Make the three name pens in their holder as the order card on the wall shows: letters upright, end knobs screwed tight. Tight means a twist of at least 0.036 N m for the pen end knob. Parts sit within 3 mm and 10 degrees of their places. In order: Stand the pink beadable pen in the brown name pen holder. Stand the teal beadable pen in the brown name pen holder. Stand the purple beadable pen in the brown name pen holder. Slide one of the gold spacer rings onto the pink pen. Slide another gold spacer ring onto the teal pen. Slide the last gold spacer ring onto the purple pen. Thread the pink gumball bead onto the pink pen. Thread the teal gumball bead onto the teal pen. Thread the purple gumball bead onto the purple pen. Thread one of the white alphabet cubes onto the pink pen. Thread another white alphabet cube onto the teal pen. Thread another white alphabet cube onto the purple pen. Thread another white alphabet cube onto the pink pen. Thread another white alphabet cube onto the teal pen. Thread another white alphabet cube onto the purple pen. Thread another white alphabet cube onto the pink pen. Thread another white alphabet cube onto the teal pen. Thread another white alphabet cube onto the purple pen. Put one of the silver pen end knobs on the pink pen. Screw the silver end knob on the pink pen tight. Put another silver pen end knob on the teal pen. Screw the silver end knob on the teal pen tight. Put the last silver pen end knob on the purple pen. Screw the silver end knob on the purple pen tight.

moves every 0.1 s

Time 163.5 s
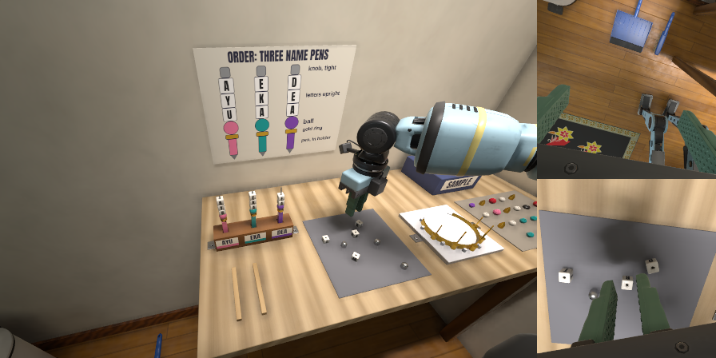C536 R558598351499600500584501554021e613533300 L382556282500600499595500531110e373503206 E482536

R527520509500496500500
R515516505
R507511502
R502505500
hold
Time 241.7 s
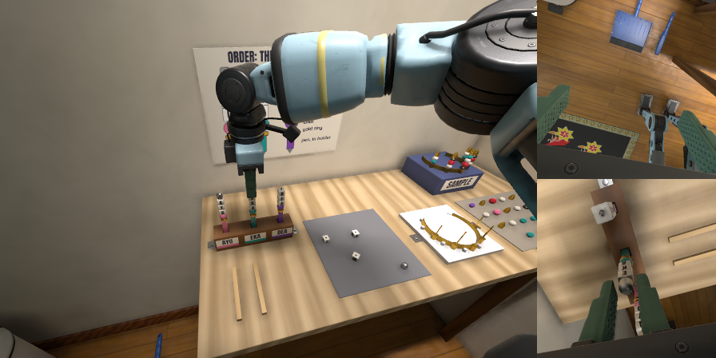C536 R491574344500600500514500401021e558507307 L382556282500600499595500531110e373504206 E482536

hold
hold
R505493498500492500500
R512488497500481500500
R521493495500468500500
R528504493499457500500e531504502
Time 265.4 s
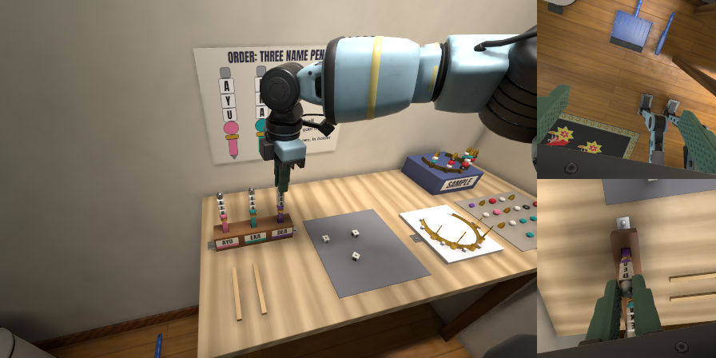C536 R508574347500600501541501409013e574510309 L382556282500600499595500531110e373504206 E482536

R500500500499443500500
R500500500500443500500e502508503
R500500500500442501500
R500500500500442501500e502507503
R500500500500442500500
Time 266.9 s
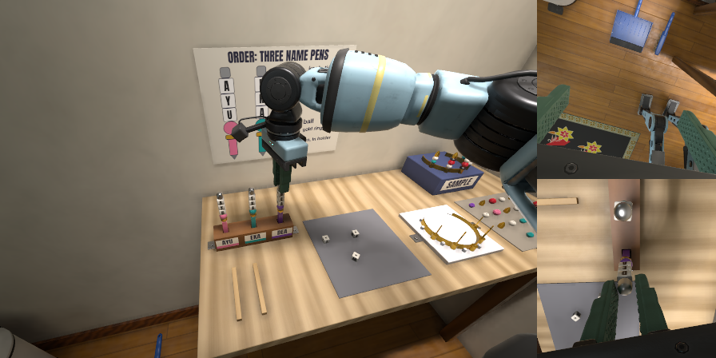C536 R508574348500600500450499587019e577523313 L382556282500600499595500531110e373504206 E482536

R500500500499442500500
R500500500500443500500e500504501
R500500500500443501500
R500499500500442501500e500503501
R500500500500442500500
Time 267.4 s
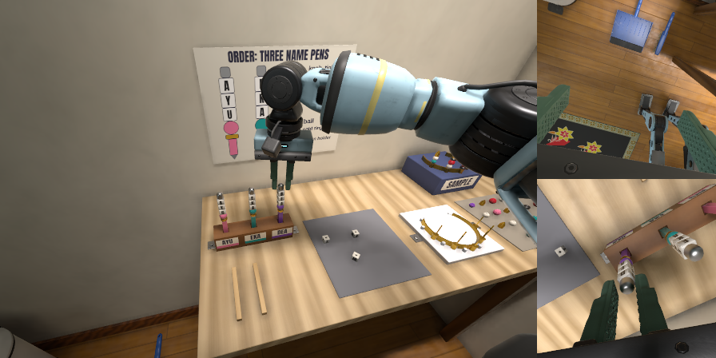C536 R508574347499600500400499497019e577526313 L382556282500600499595500531110e373504206 E482536

R500500500500443500500
R500501500500442500500e500505501
R500500501500446500500
R500500500500467500500
R500500500500492500488
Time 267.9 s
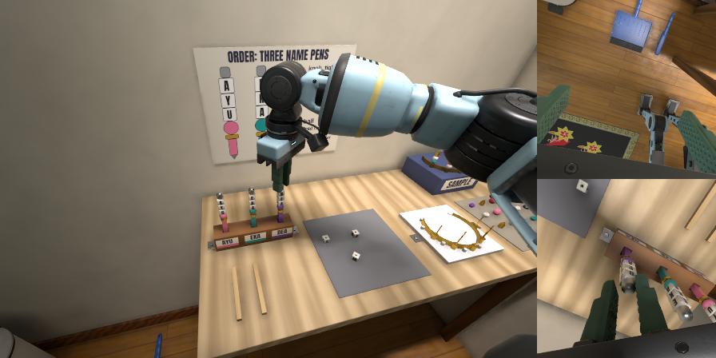C536 R508574347500600500443500418019e577528314 L382556282500600499595500531110e373504206 E482536

R500500500500522500500e500495499
R500500500500546500500
R500500500500556500500
R500500500500557500500e500494499
R500500500500557500500
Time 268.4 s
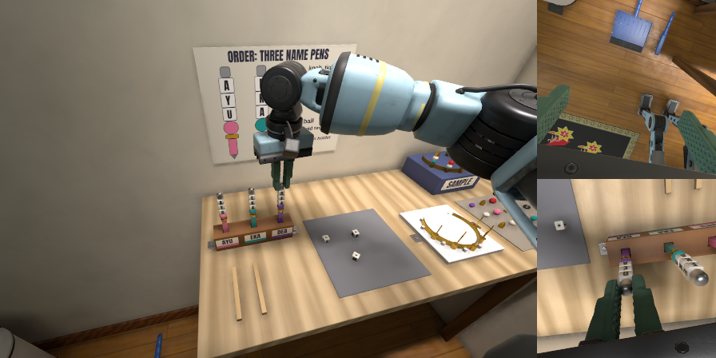C536 R508574348500600500402500480013e577526313 L382556282500600499595500531110e373504206 E482536

R499500500500557500500
R500501499500558500500e499494499
R500500499500558500500
R500500500500558500500
R500500500500558500500e499495499
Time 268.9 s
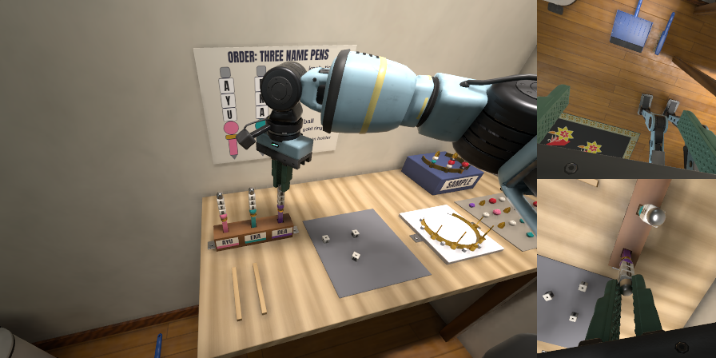C536 R508574348500600500437499577013e577524313 L382556282500600499595500531110e373504206 E482536

R499500500500557500500
R500500500500557500500e497492499
R500500500500557500500
R500500500500558500500e499493498
R500500500499558500500
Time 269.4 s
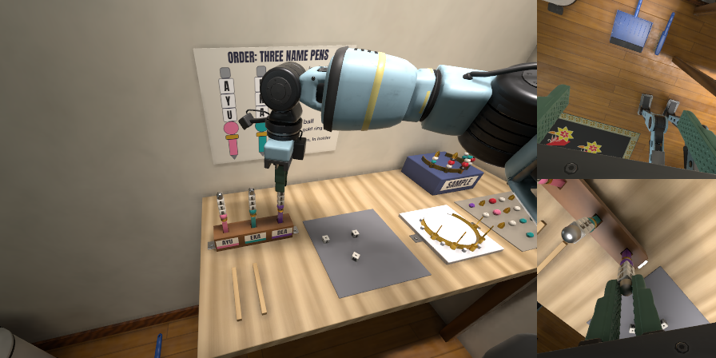C536 R508574348500600501538499592013e576520312 L382556282500600499595500531110e373504206 E482536

R500500500499558500500e499493498
R500500499500558500500
R500500499500557500500e498492498
R500500500500557500500
R500500500500558500500e499492497
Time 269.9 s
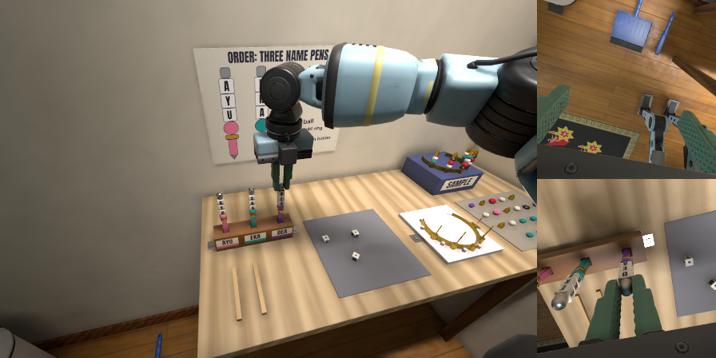C536 R508574348500600500599500510013e576516311 L382556282500600499595500531110e373504206 E482536

R500500500500558500500
R500500500500557500500e497491497
R500500500500557500500
R500500500500558500500e497491497
R500500500500558500500
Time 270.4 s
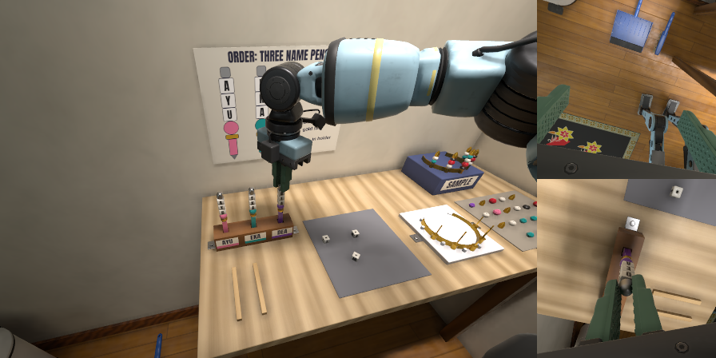C536 R508574348500600500556501417013e574512309 L382556282500600499595500531110e373504206 E482536

R500500500500554500500e496490496
R500500499500534500500
hold
hold
R500500500499500500500
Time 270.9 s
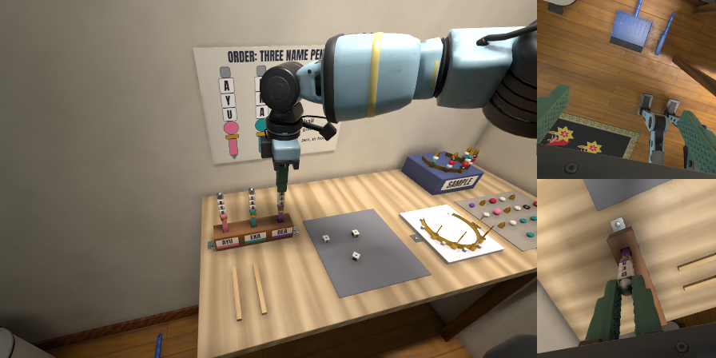C536 R508574347499600501507501400013e574509308 L382556282500600499595500531110e373504206 E482536

hold
hold
R500500500500476500510
R500500500500452500506e504508503
R500501500500443500500
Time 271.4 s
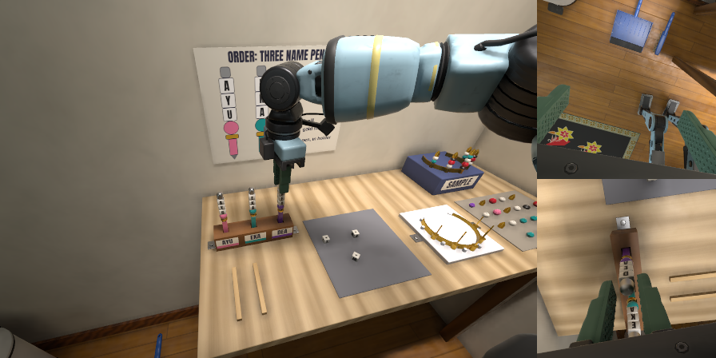C536 R508574348500600500541501409020e574511309 L382556282500600499595500531110e373504206 E482536

R500500500500442500500e502509504
R500500500499442500500
R500499500499442500500e502507502
R500501500500443500500
R500500500500443501500
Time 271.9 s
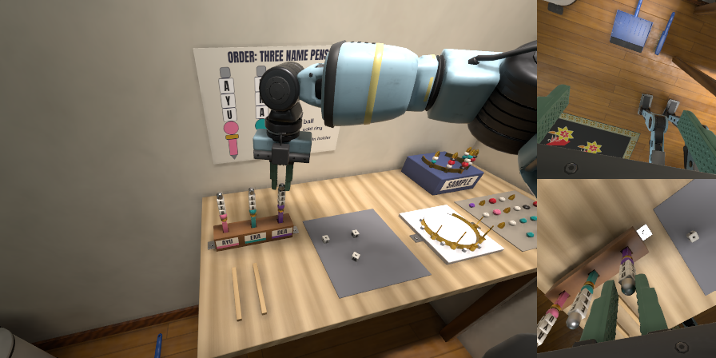C536 R508574347500600500600500493019e575515311 L382556282500600499595500531110e373504206 E482536

R500500500500442501500e503507502
R500500501500442500500
R500500500500442500500
R500500500500442500500e501507502
R500500500500443500500
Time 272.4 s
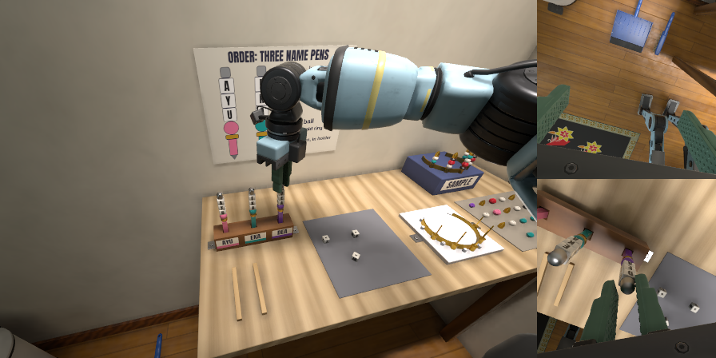C536 R508574347500600500553500585019e577520312 L382556282500600499595500531110e373504206 E482536

R500500500500443500500e500504501
R500500500500442500500
R500499500500442500500
R500500500500443500500e499505502
R500501501500443500500
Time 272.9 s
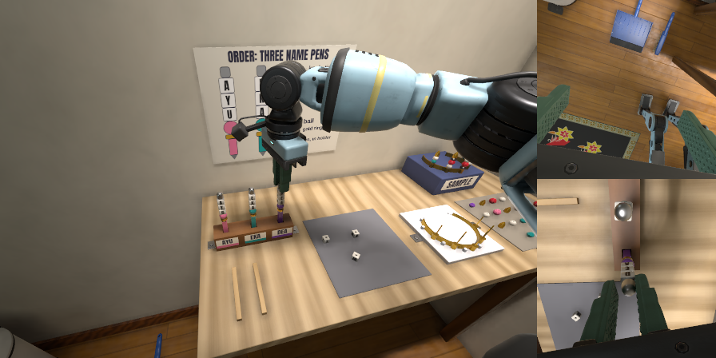C536 R508574347500600500450500587019e577523313 L382556282500600499595500531110e373504206 E482536

R500500500500442500500e501505501
R500501500500442500500
R500500500500442500500e500504501
R500500500499442500500
R500500500499442501500e499502501
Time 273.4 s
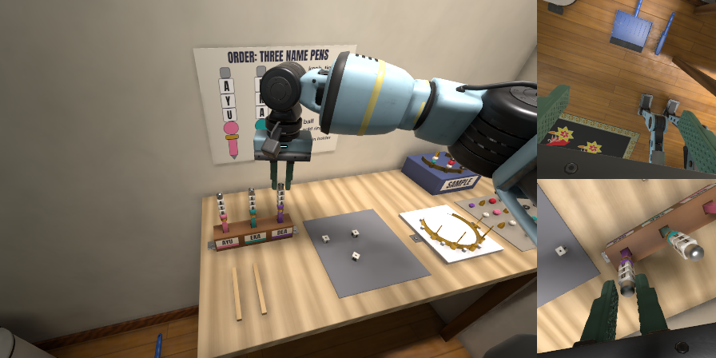C536 R508574348500600500400500497019e577526313 L382556282500600499595500531110e373504206 E482536

R500500500500443501500
R500499500501443501500
R500500500500446500500e499504501
R500501500500466500500
R500500500500492500488
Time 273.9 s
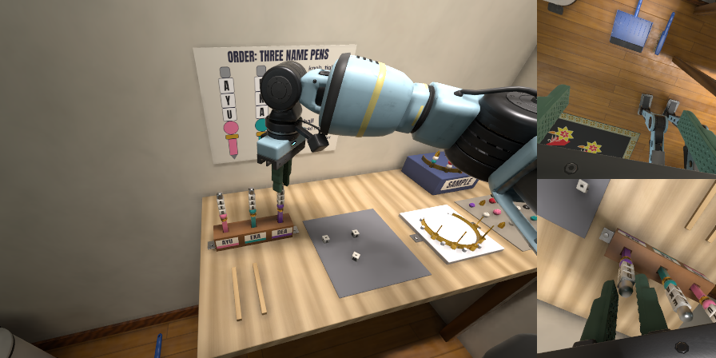C536 R508574347500600500443500418019e577528314 L382556282500600499595500531110e373504206 E482536

R500500500500523500500
R500500500500547500500e500495499
R500500500500558500500
R500500500500560500500
R500500500500560500500e500495499
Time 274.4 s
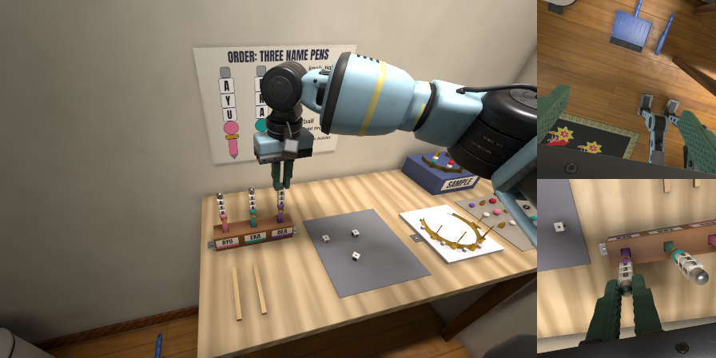C536 R508574348500600500401500483013e577527313 L382556282500600499595500531110e373504206 E482536

R500500500500560500500
R499500499500560500500e498493499
R499500499500560500500
R500500500500560500500e499494499
R500500500500559500500
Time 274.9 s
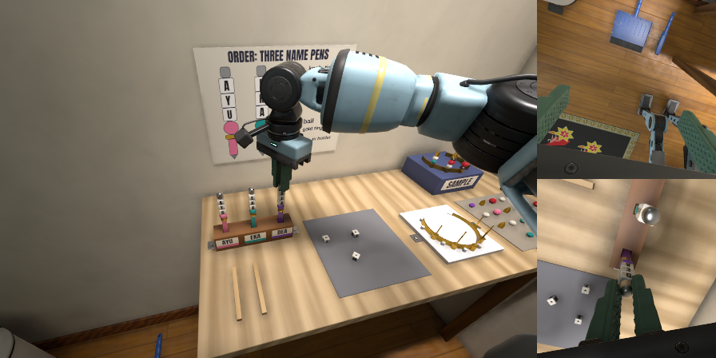C536 R508574347500600501442499581013e577523313 L382556282500600499595500531110e373504206 E482536

R500500500500559500500e499492498
R500500500500560500500
R500500500500560500500
R500500500499560500500e498492498
R500500500499560500500
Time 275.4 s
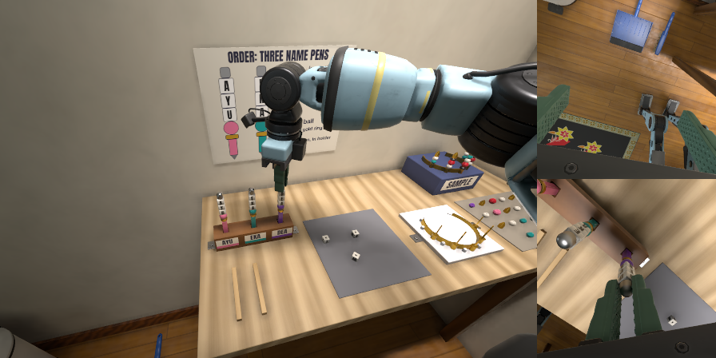C536 R508574348500600500548500588013e576520312 L382556282500600499595500531110e373504206 E482536

R500500500500560500500
R500500500500560500500e499493498
R500500499500559500500
R500500499500560500500e497492498
R500500500500560500500
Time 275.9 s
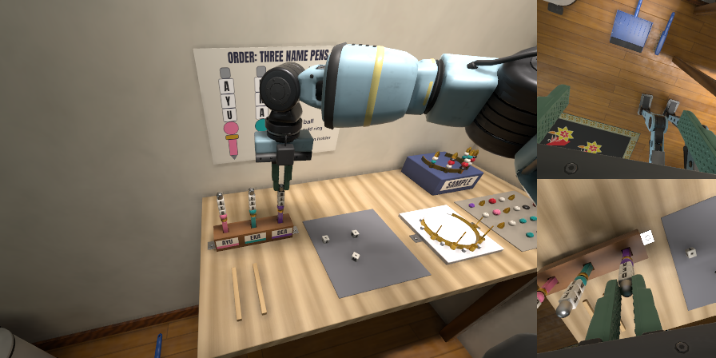C536 R508574347500600500600500495013e576516311 L382556282500600499595500531110e373504206 E482536

R500500500500560500500e497491497
R500500500500559500500
R500500500500560500500e496490497
R500500500500558500500
R500500500500546500500
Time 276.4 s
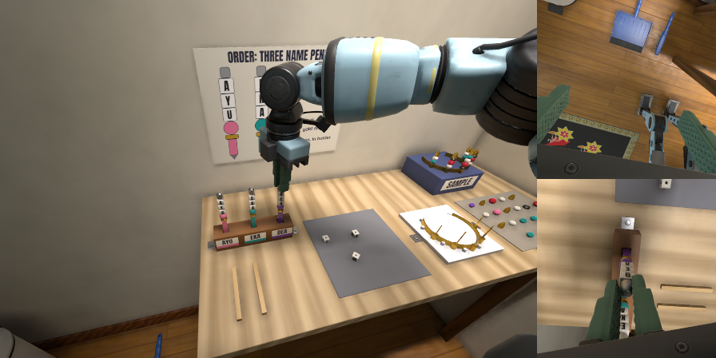C536 R508574348500600500541500409013e574511309 L382556282500600499595500531110e373504206 E482536

R500500500500532500500
R500500500500519499500e497495498
R499500500500510499500
R499500500500505500500
hold
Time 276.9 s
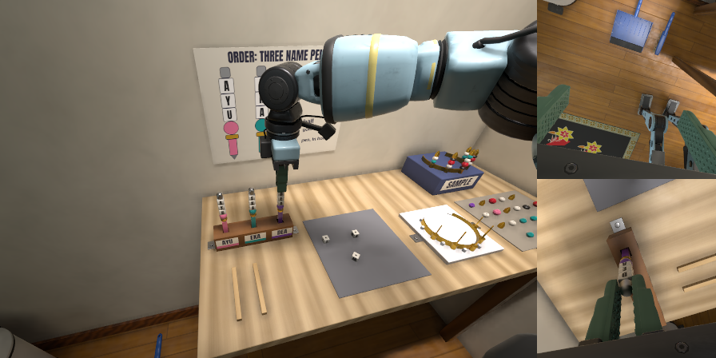C536 R508574348500600500507500400013e573509308 L382556282500600499595500531110e373504206 E482536

hold
hold
R500500500500503500500
R500500500500505500500
R500500500500504500500
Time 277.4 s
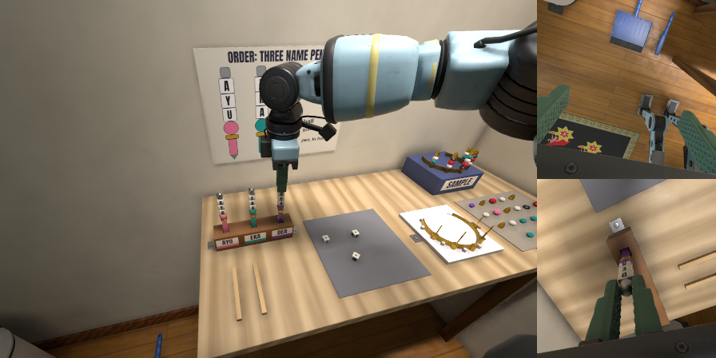C536 R508574348500600500503500400013e573509308 L382556282500600499595500531110e373504206 E482536

hold
hold
R500500500500500500510
R500500500500500500508
hold
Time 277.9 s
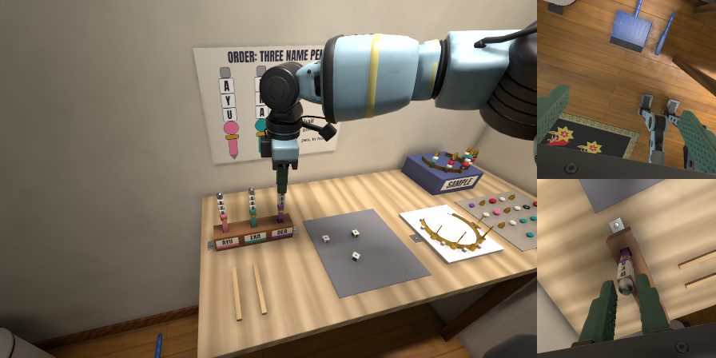C536 R508574348500600500502500400021e574509308 L382556282500600499595500531110e373504206 E482536

hold
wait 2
R500487499
R503475497
R516473487
R529478476e537494490
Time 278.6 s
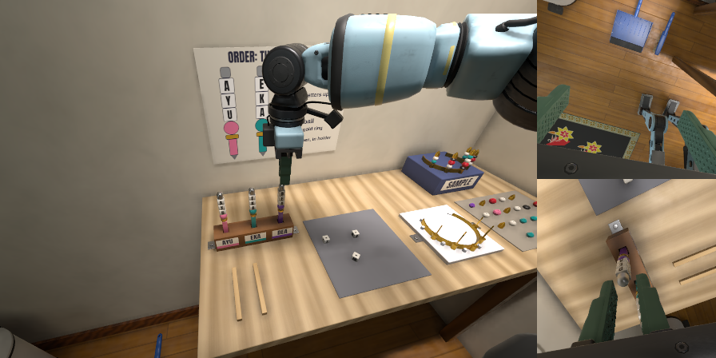C536 R511566345500600500502500400021e577506306 L382556282501600499595500531110e373504206 E482536

R536481471e546501489
R537484471e545506489
R531488476
R523491481e526505491
R515494487e517508496
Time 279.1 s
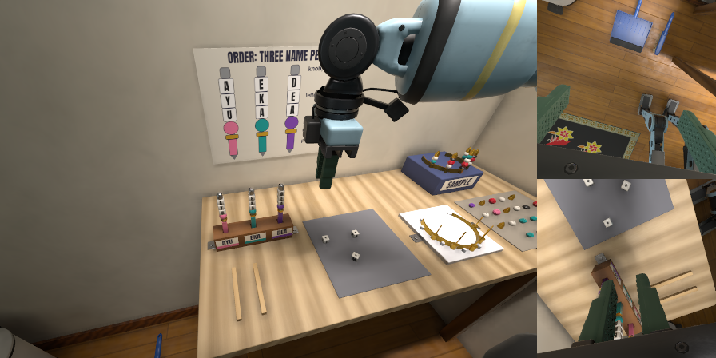C536 R527558331499600500502500400021e598508300 L382556282500600499595500531110e372504206 E482536

R509497493e510507499
Re503503500
R501500499
hold
hold
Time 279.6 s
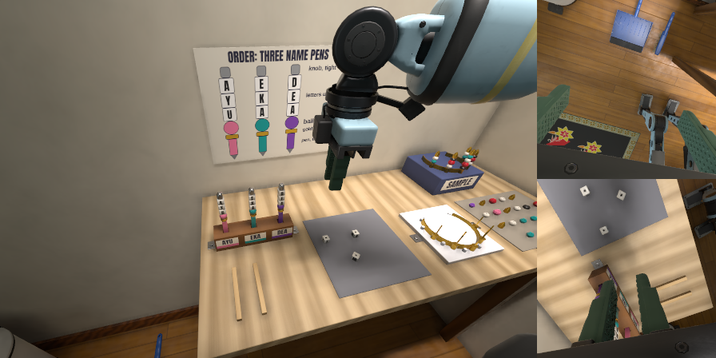C536 R530557329500600500502500400021e601509300 L382556282500600499595500531110e373504206 E482536

hold
hold
hold
hold
hold
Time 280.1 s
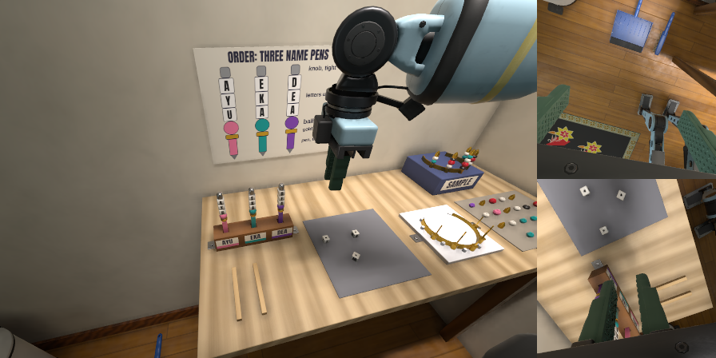C536 R530557329500600500502500400021e601509300 L382556282500600499595500531110e373504206 E482536

done
